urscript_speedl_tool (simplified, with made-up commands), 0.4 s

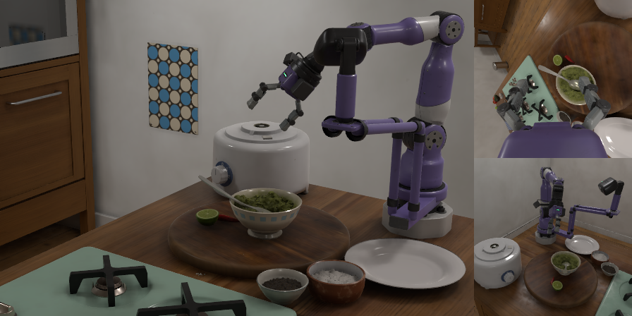R 63 407 1591, -63 77 7, 75 58 33, 82. Camera 662, 0 30 95, 100 -1 0

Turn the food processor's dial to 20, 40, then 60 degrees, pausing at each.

speedl(in_tool([0.068, -0.032, 0.071, -0.14, 0.28, 1.81]), a=5)
rq_move(0)
